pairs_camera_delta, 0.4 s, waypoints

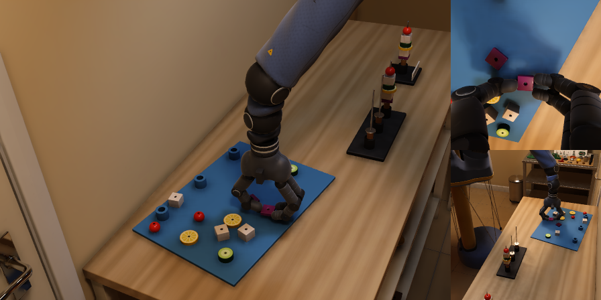R 99 143 1291, 9 81 58, 93 14 -33, 26, tips 0 -26 159, 15 23 160, -15 23 160. Base. Camera 897, -8 -81 -58

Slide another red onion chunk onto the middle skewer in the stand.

position x=+2 y=-38 z=-19 rotation rx=+0.0 ry=+0.0 rz=+0.0 grip=-15 thumb thumb_x=+0 thumb_y=+3 thumb_z=-1 index index_x=+0 index_y=-2 index_z=-1 middle middle_x=+0 middle_y=-2 middle_z=-1 | base forward=+0 left=+0 turn_left=+0.0
